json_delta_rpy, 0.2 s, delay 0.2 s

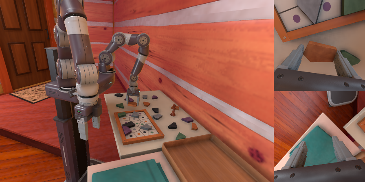R 308 -382 251, -1 0 -100, 1 100 0, 65. L 258 243 68, 0 1 -100, -98 -17 0, 77. Base. Camera 608 -771 614, -28 88 -38, 94 32 5

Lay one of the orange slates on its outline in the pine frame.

{"left": {"position": {"x": 1.2, "y": -46.0, "z": 0.8}, "rotation": {"roll": 0.2, "pitch": -0.1, "yaw": 7.6}, "grip": 0.73}}
